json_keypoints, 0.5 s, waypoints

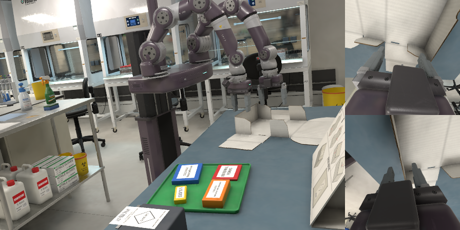R 390 -37 96, 0 1 -100, 100 0 0, 50. L 472 118 88, 4 0 -100, -100 -2 -4, 94. Base. Camera 1085 -1358 461, -62 75 -23, 78 60 -14
{"right": {"points": [390.3, -38.5, 215.7, 354.6, -37.3, 95.9, 425.1, -37.1, 95.6]}, "left": {"points": [467.0, 117.8, 207.7, 414.7, 116.5, 85.6, 528.4, 118.8, 89.9]}, "base": [0.0, 0.0, 0.000]}

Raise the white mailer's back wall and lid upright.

{"right": {"points": [386.3, -40.1, 188.0, 349.7, -39.5, 68.4, 420.2, -39.3, 67.6]}, "left": {"points": [466.1, 118.3, 201.4, 415.2, 117.1, 78.7, 528.8, 119.2, 84.4]}, "base": [0.0, -0.1, 0.000]}
